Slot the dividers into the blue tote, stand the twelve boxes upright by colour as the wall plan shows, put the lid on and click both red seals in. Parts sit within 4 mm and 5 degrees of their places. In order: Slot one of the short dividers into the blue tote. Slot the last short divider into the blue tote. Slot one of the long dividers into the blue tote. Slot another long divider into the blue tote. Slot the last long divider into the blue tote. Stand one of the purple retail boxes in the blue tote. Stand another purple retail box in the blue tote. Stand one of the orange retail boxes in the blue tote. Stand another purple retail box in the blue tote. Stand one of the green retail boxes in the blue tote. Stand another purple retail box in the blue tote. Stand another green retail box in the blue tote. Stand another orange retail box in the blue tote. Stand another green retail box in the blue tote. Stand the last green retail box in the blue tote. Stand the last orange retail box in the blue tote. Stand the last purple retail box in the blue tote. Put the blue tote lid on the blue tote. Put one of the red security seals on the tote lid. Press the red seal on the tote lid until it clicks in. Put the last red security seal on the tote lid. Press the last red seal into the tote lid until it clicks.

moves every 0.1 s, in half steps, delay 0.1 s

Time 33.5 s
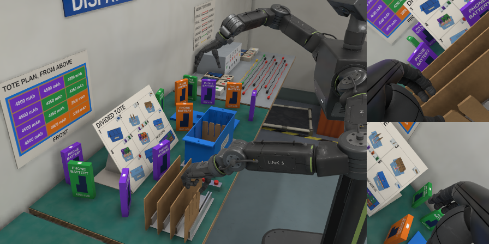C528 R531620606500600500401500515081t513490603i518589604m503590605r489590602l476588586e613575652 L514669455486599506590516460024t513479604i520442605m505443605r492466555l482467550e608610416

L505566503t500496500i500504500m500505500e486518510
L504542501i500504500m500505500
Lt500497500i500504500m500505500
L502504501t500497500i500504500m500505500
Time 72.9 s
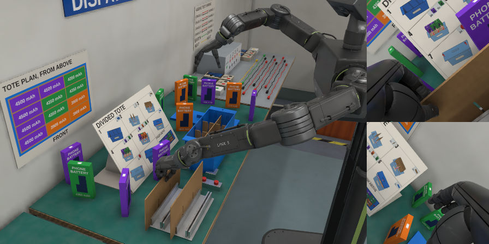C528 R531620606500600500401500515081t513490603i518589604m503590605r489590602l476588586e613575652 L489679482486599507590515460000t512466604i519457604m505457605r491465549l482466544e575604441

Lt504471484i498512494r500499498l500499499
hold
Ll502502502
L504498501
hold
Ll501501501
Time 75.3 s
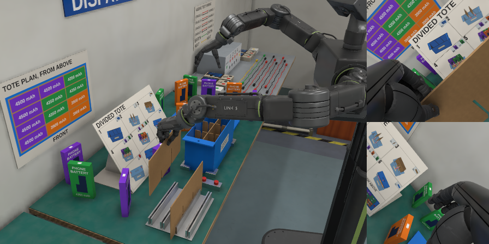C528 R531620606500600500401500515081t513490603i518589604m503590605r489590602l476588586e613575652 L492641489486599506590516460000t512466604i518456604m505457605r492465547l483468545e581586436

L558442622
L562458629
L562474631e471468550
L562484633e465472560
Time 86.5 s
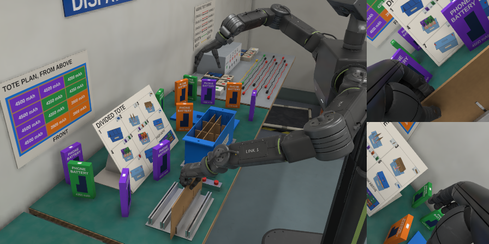C528 R531620606500600500401500515081t513490603i518589604m503590605r489590602l476588586e613575652 L510679473485599507590516460001t513469605i520455606m506456606r492466556l482468550e592603425

Lt502482493i498506497m499510495r500500498l501499498
Lt504472486i497511494m498515491
Lt504469483i497513493m498516490r500500497
Lm497517490l500500498
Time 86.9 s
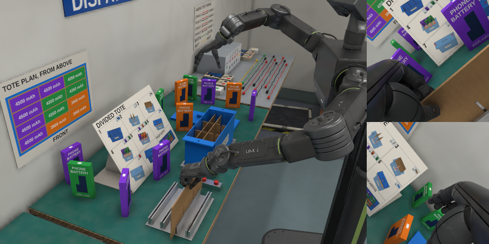C528 R531620606500600500401500515081t513490603i518589604m503590605r489590602l476588586e613575652 L510679473486599507590516460000t513466604i519456604m506457606r492466554l483467548e592603425

Lt504471484r500500498
Lr500500498l500500498
L503498503m498517489r500500498l501500498
hold
Lr500500498l500500498
L502498501
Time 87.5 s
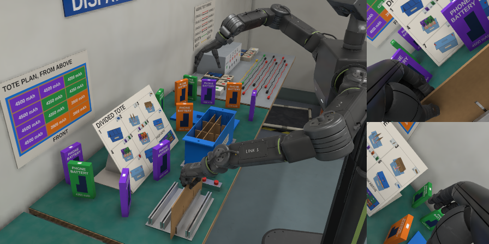C528 R531620606500600500401500515081t513490603i518589604m503590605r489590602l476588586e613575652 L510679473485599507590516460000t513466604i520456604m506457606r492466550l482467545e592603425

hold
Lr500499498l500499499
hold
Ll501501502
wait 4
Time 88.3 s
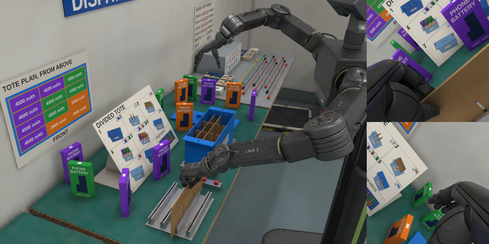C528 R531620606500600500401500515081t513490603i518589604m503590605r489590602l476588586e613575652 L510679473485599507590516460000t513466604i520456604m506457606r492465548l483468546e591603425

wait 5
L502486501
L502474501
L502454501
L502438501500498500500
L502416501
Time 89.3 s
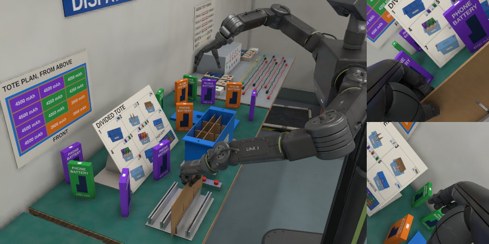C528 R531620606500600500401500515081t513490603i518589604m503590605r489590602l476588586e613575652 L510675473485599507590516460000t513466604i520456604m506457606r492465548l483468546e593600424

L502398501e518462490
L503378505e523460486
L507368513e522460489
L515368536e513462495
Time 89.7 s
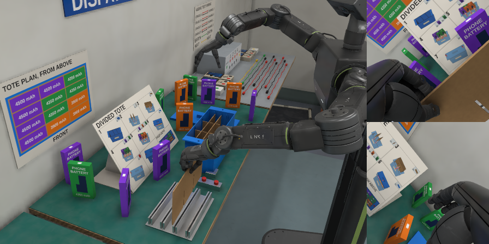C528 R531620606500600500401500515081t513490603i518589604m503590605r489590602l476588586e613575652 L510658473485599506591516461000t513466604i520456604m505457606r492465548l483468546e597594421

L525376560
L533398589
L540420610
L546442625
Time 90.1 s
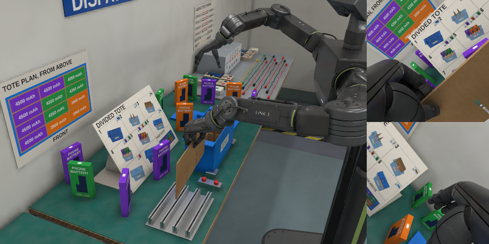C528 R531620606500600500401500515081t513490603i518589604m503590605r489590602l476588586e613575652 L513639483485599507591516461000t513466604i520456604m505457606r492465548l483468546e596589422

L548458634e447462545
L551474638e438460558
L553486637
L553492637
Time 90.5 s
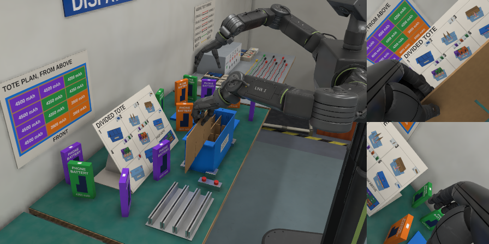C528 R531620606500600500401500515081t513490603i518589604m503590605r489590602l476588586e613575652 L521633505485599506591516461000t513466604i520456604m505457606r492465548l483468546e587583430

L554498639
L552500640e427472600
L552502640e430474611
L551504638e435476622
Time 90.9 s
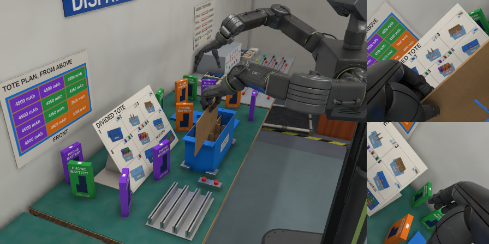C528 R531620606500600500401500515081t513490603i518589604m503590605r489590602l476588586e613575652 L529633527486599506591516461000t513466604i520456604m505457606r492465548l483468546e575578445

L553506637e440486629
L552508634e449490629
L549512628e458496627
L542510609
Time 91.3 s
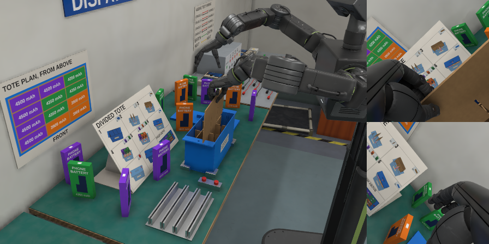C528 R531620607500600500401500515081t513490603i518589604m503590605r489590602l476588586e613575652 L537634550486599506591515461000t513466604i520456604m505457606r492465548l483468546e566576466

L535510586
L523506552
hold
hold
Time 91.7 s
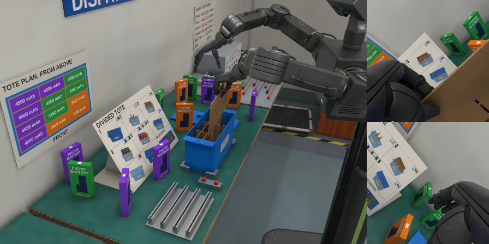C528 R531620607500600500401500515081t513490603i518589604m503590605r489590602l476588586e613575652 L542635564486599506591516461000t513466604i520456604m505457606r492465548l483468546e564577478

hold
hold
hold
hold
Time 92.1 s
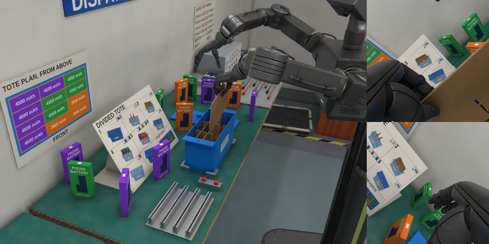C528 R531620607500600500401500515081t513490603i518589604m503590605r489590602l476588586e613575652 L542635564486599506591516461000t513466604i520456604m505457606r492465548l483468546e564577478

hold
L501498496
hold
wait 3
L501514498498504499500
